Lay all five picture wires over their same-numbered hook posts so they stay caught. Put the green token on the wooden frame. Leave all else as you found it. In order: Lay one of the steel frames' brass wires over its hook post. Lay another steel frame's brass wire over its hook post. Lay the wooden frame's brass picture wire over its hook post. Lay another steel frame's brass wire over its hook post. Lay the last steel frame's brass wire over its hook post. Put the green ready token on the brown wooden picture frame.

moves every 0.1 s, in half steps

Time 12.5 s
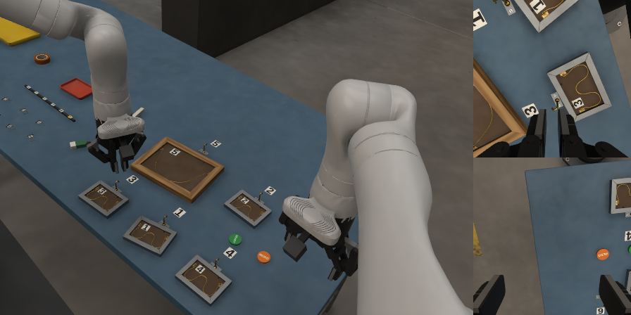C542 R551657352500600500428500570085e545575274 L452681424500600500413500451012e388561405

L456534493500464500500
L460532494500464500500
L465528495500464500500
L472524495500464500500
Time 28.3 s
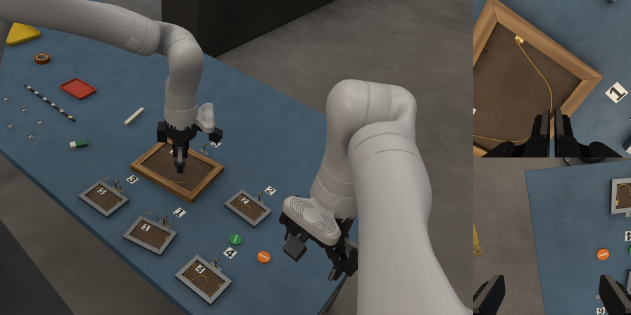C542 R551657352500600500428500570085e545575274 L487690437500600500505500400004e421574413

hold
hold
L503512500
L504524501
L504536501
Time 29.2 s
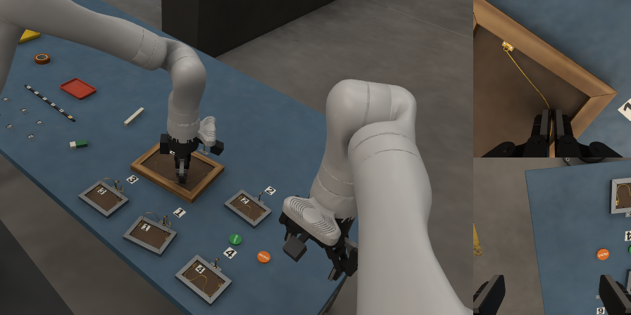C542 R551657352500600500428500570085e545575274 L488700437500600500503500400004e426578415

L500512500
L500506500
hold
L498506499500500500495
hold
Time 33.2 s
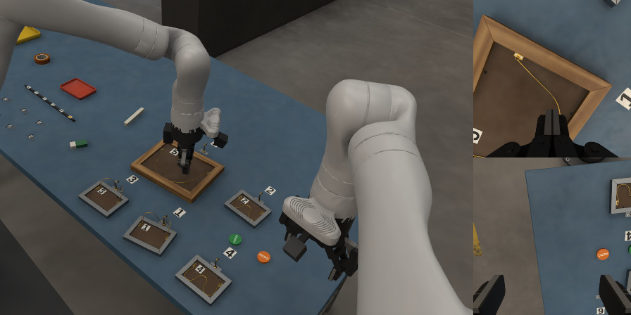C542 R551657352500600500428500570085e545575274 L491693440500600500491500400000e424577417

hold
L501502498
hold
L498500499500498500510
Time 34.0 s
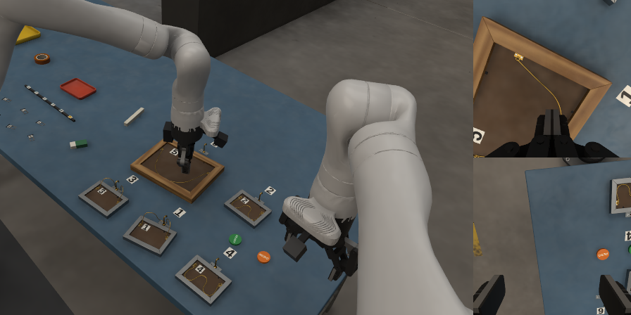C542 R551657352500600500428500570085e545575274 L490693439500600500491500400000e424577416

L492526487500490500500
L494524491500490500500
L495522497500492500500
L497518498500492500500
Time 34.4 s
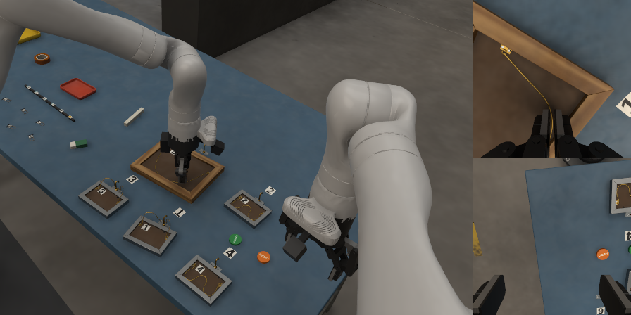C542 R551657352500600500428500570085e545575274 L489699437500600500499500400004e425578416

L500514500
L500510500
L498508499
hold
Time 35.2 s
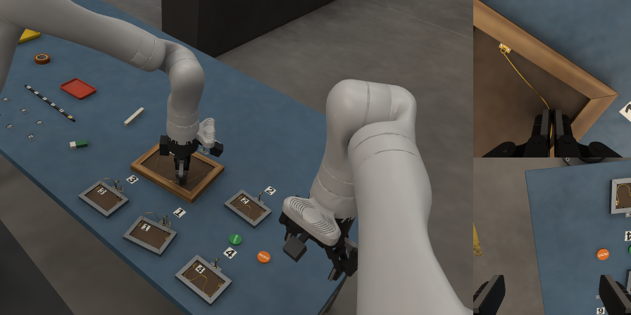C542 R551657352500600500428500570085e545575274 L489701437501600500502500400004e425578415

hold
hold
L500502497
L498496499499502502500
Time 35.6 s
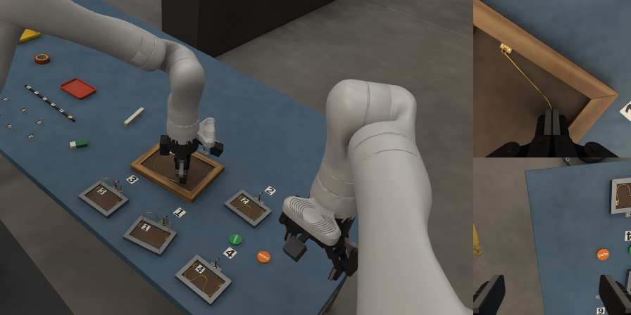C542 R551657352500600500428500570085e545575274 L489701437501600500502500400000e425578415

L500486500499506502500
L503474507500512500500
L510460517500524500500
L514456522500530500500
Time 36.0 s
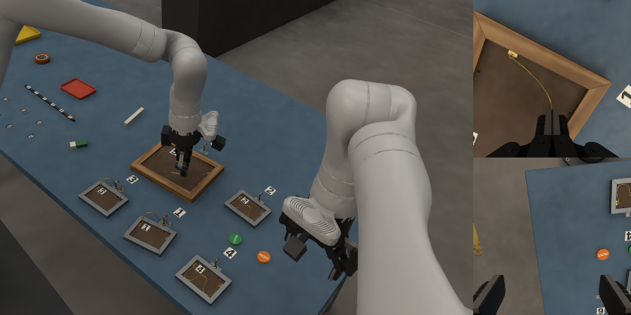C542 R551657352500600500428500570085e545575274 L489695438500600500491500400000e424577416

L510472514500520500500
L504492505
hold
hold
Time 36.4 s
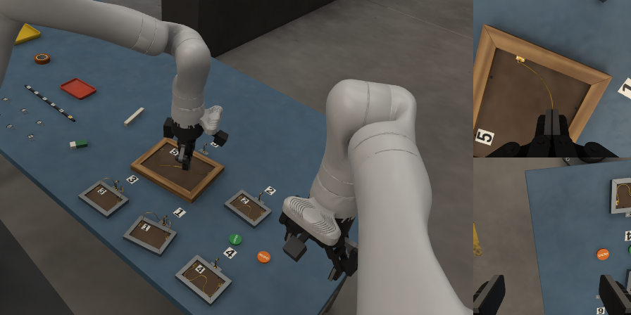C542 R551657352500600500428500570085e545575274 L491692440500600500483500402000e423577418

hold
L506488509500516500500
L513474519500532500500
L516472526500536500500
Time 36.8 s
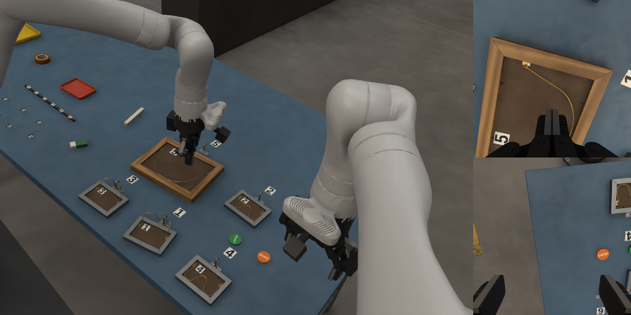C542 R551657352500600500428500570085e545575274 L492689443501600500471500404000e423578419

L515480523499536502500
L519484525499536502500
L519484528500536500500
L518492530500536500500
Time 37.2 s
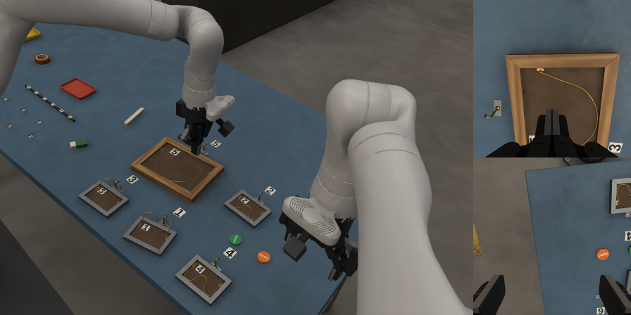C542 R551657352500600500428500570085e545575274 L496684449500600500443500418000e425581424

L519494528500536500500
L520500531500536500500
L520502531500536500500
L520508531500536500500
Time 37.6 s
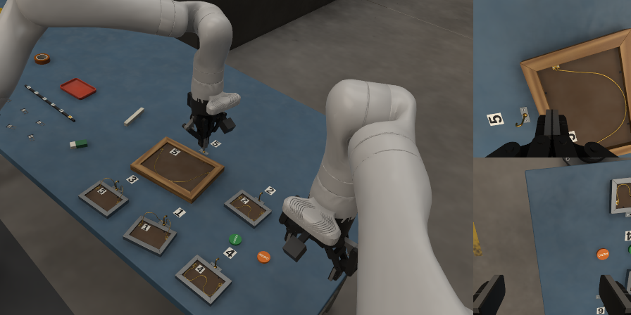C542 R551657352500600500428500570085e545575274 L500684455500600500425500434000e428586430

L521512529500534500500
L521516529500536500500
L519520528500536500500
L518524527500536500500
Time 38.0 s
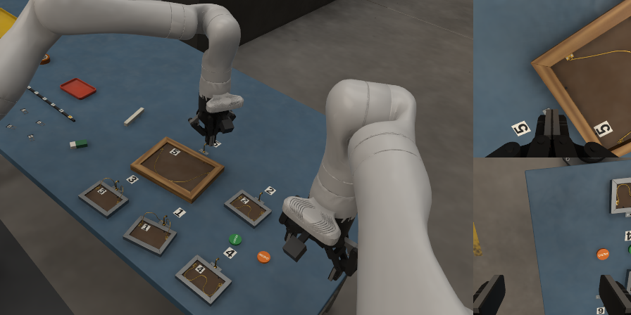C542 R551657352500600500428500570085e545575274 L505688462500600500408500461000e432592436

L515528523500536500500
L513530519501536498500
L509530521501534498500
L506530516500532500500
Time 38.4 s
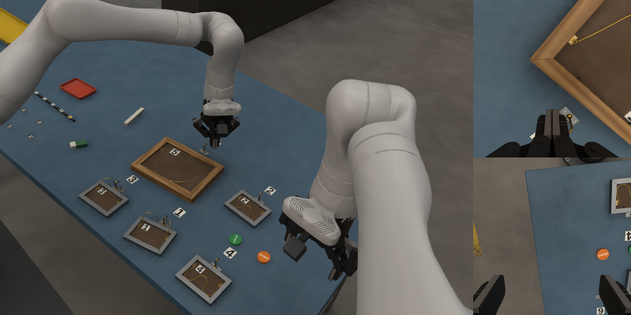C542 R551657352500600500428500570085e545575274 L508695467500600500401500487000e435598440

L504530512500526500500
L502530504
L500528500500498500500
L498518499
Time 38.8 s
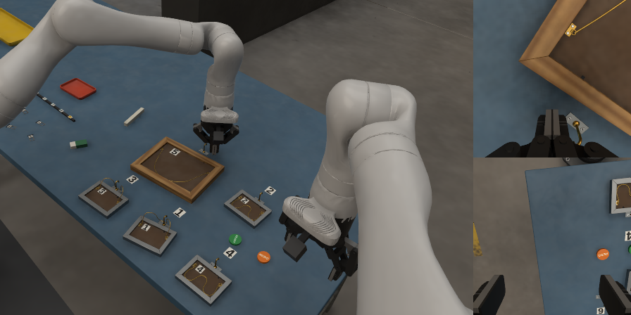C542 R551657352500600500428500570085e545575274 L508701468500600500400500494000e436602443

L500504500
hold
hold
L500468500
L500438497500496500500
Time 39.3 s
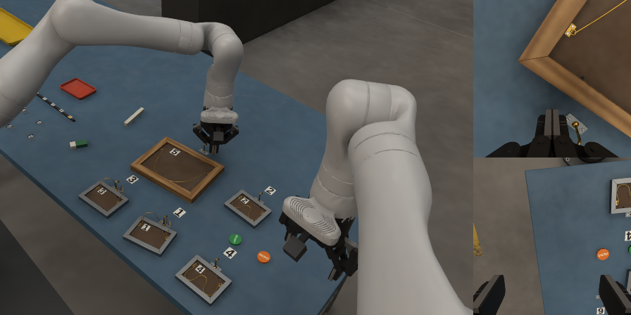C542 R551657352500600500428500570085e545575274 L508701467499600500400499494000e436601443

L495444489501484498500
L486480478500470500500
L480498473499464502500
L482490473500464500500e489468470
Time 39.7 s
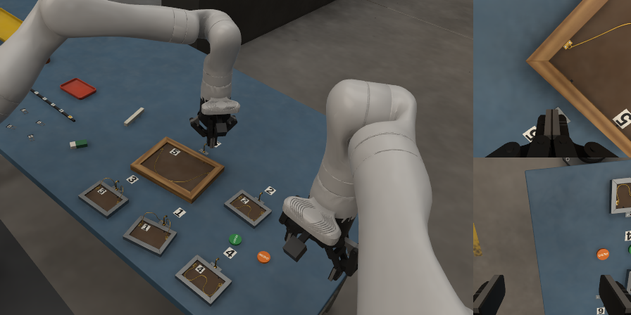C542 R551657352500600500428500570085e545575274 L505691464500600500403500475000e433595439

L482490470500464500500
L479494471500462500510
L481492472500462500507
L482492470500464500500
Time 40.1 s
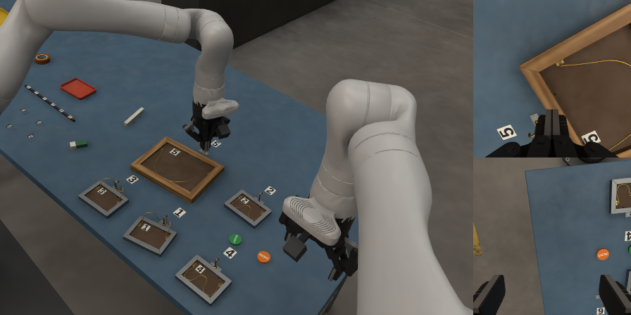C542 R551657352500600500428500570085e545575274 L501689457500600500415500448000e430588432

L481496472499464502500
L479498471499464502500
L481498472500464500500
L480498469500464500500
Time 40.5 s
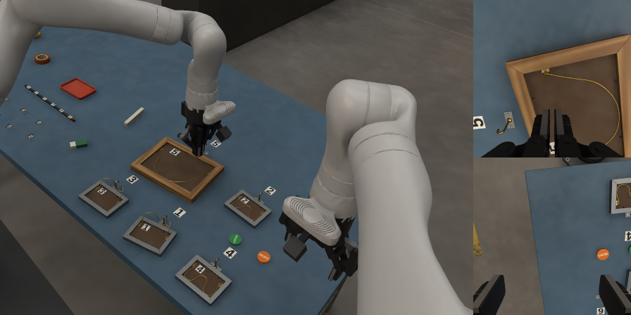C542 R551657352500600500428500570085e545575274 L497689451500600500432500426004e427583427

L482498470500464500500
L480500469500464500500
L481502472500464500500
L481502472500464500500
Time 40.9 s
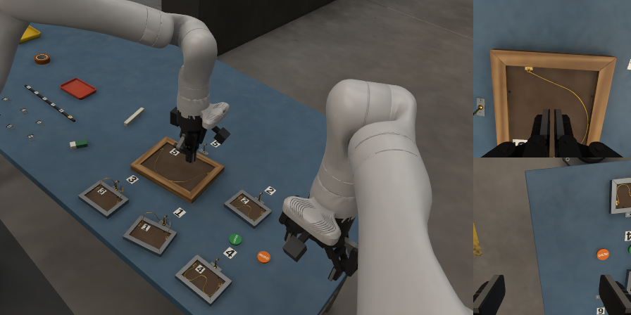C542 R551657352500600500428500570085e545575274 L493689444500600500455500411004e424579421

L483504476500464500500
L486504475500464500500
L487504481500464500500
L488504482500464500500
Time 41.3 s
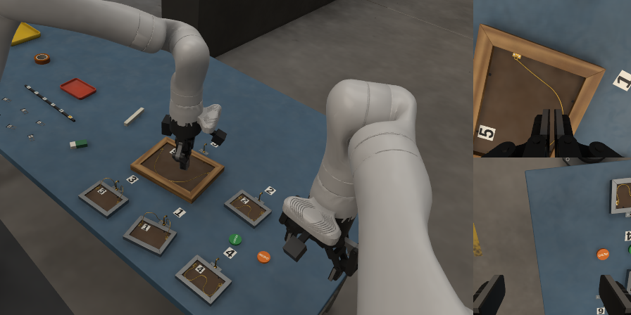C542 R551657352500600500428500570085e545575274 L489690439500600500482500402004e422576416

L490502486500464500500
L494504488500466500500
L495500497500478500500
hold
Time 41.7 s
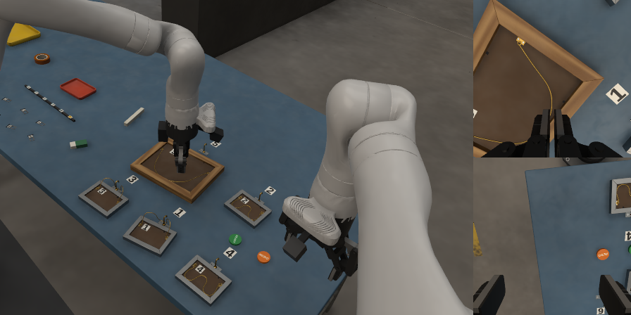C542 R551657352500600500428500570085e545575274 L488690437500600500505500400004e421575413

hold
hold
L502512501500498500500
L502526501500494500500
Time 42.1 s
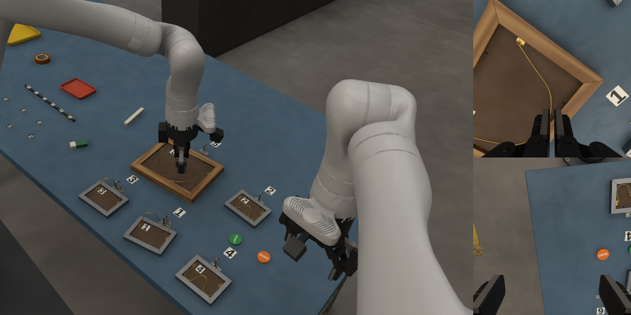C542 R551657352500600500428500570085e545575274 L488692437500600500507500400004e422575413

L502536501500492500500
L503536502500490500500
L500532500500490500500
L500526500500492500500
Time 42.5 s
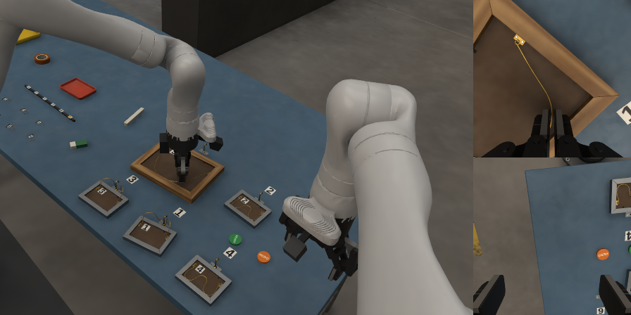C542 R551657352500600500428500570085e545575274 L488699437500600500514500401004e425577414

L500518500
L499516502
L500508500
hold
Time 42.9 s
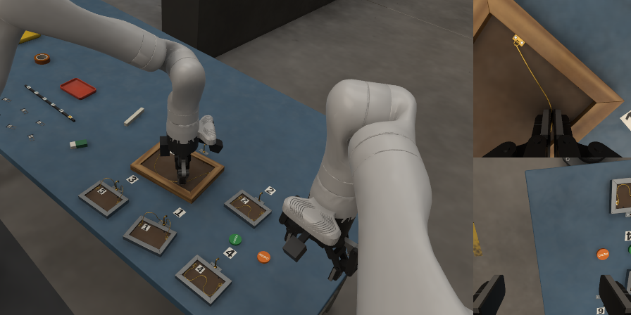C542 R551657352500600500428500570085e545575274 L488701437500600500515500401003e426578414

L500508500500500500495
hold
hold
hold
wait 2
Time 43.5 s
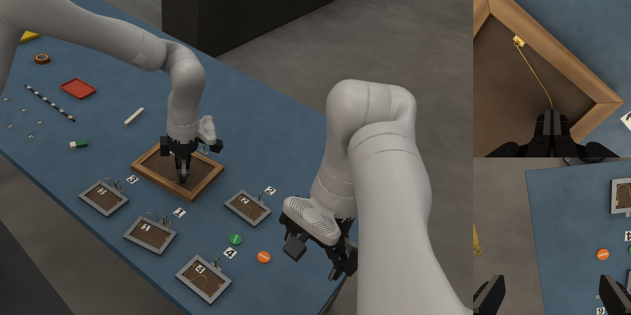C542 R551657352500600500428500570085e545575274 L488701437500600500515500401000e426578414

L498506499
L498502499
L498496499
L500484503500510500500
L504470508500520500500
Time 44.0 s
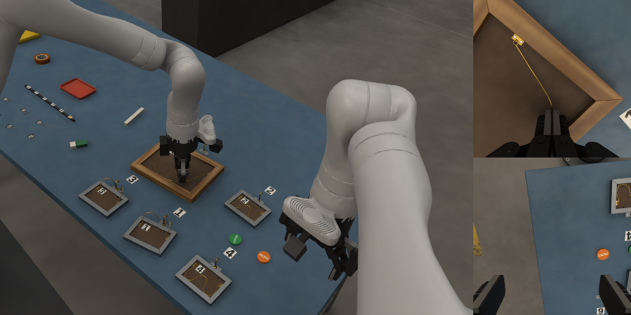C542 R551657352500600500428500570085e545575274 L488700437500600500514500401000e426578414

L510460517500528500500
L514460522500530500500
L510474517500520500500
L504492505
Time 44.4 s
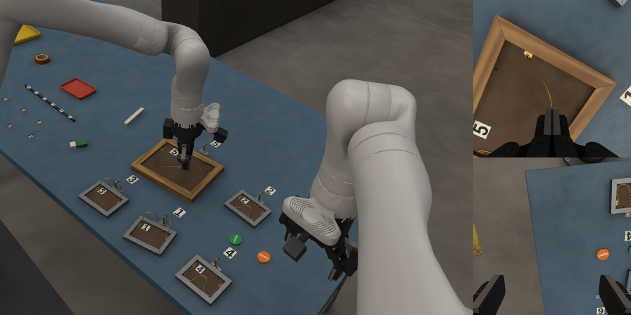C542 R551657352500600500428500570085e545575274 L490692441501600500493500400000e424577417

hold
L502500501500500500500
hold
L502500501500502500500
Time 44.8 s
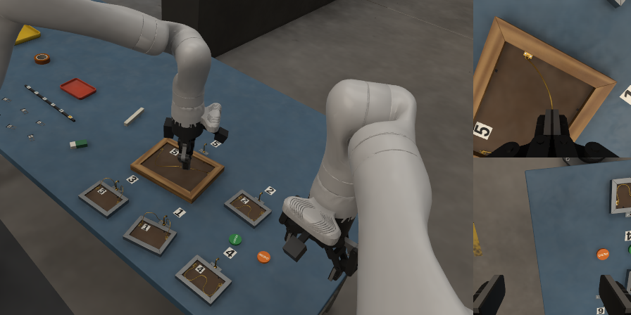C542 R551657352500600500428500570085e545575274 L491692441500600500493500400000e424577417

L506488509500516500500
L513476516500532500500
L514476522500538500500
L517482522499538502500
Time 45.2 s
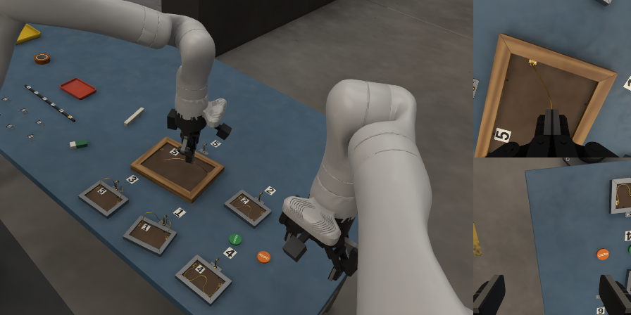C542 R551657352500600500428500570085e545575274 L493688444500600500473500404000e424578419

L517486524500538500500
L518488527500538500500
L519492525500538500500
L521494529500538500500
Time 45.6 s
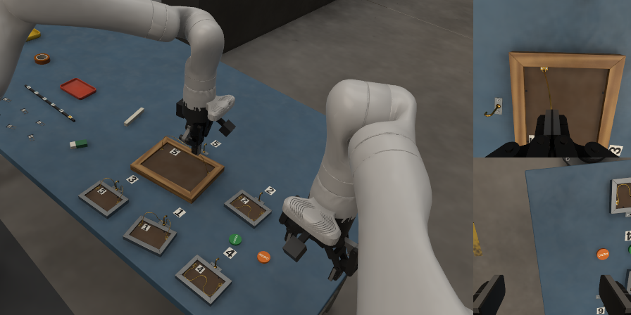C542 R551657352500600500428500570085e545575274 L497685450500600500446500416000e426582425

L519498528500538500500
L518504530500538500500
L519506528500538500500
L522508528500538500500
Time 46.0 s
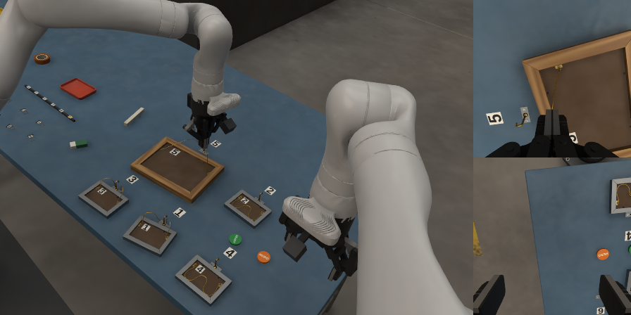C542 R551657352500600500428500570085e545575274 L501685456500600500424500435000e429587430

L519514528500538500500
L518516527500538500500
L519520525500538500500
L519524525500538500500
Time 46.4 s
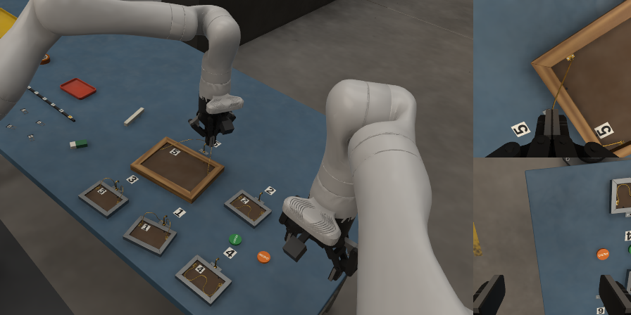C542 R551657352500600500428500570085e545575274 L505689462500600500408500460000e433593436

L514528525500538500500
L512528521501538498500
L507528517501536498500
L504530512500530500500
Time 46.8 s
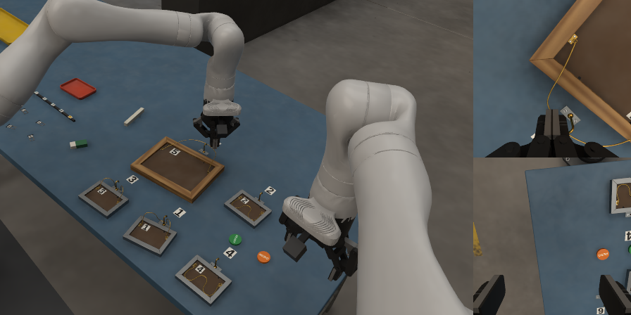C542 R551657352500600500428500570085e545575274 L508694466500600500401500485000e435599441

L501530506
L500524500500500500500
L498514499
hold
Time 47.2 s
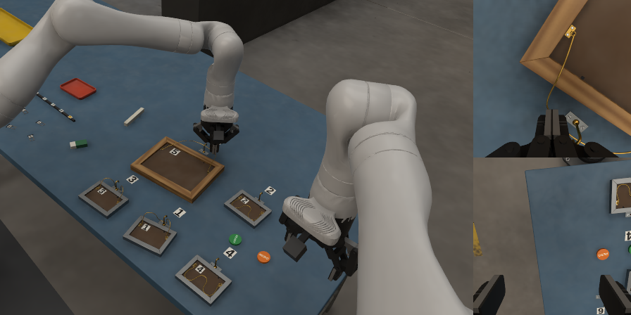C542 R551657352500600500428500570085e545575274 L508700468500600500400500494000e436601442

hold
L500500500
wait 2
L498500496
L495496494
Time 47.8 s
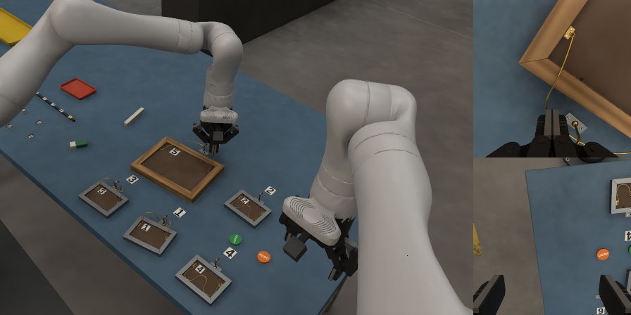C542 R551657352500600500428500570085e545575274 L508700467500600500400500494000e436601442

L495490494
L498482496
L498476499
L500474500
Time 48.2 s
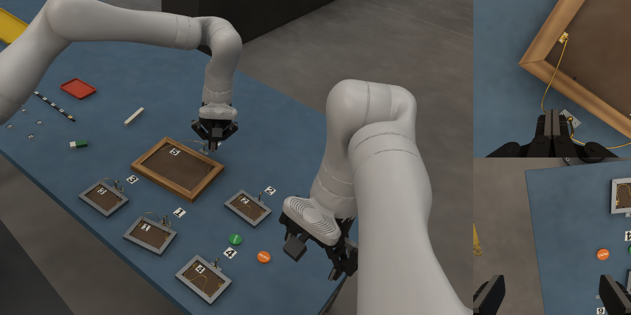C542 R551657352500600500428500570085e545575274 L507696466500600500400500494000e435599441

L502484501
hold
hold
L500500500
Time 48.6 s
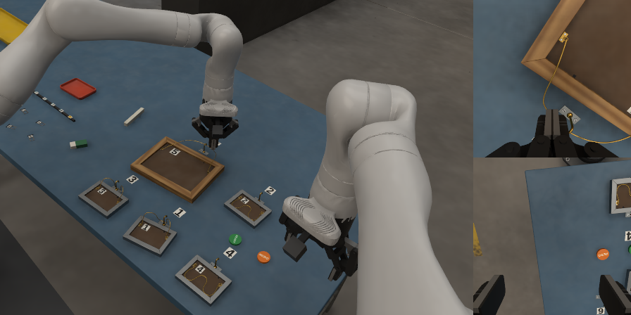C542 R551657352500600500428500570085e545575274 L507695466500600500400500494000e434598441

L493498495
L472496480
L449494464
L431498452
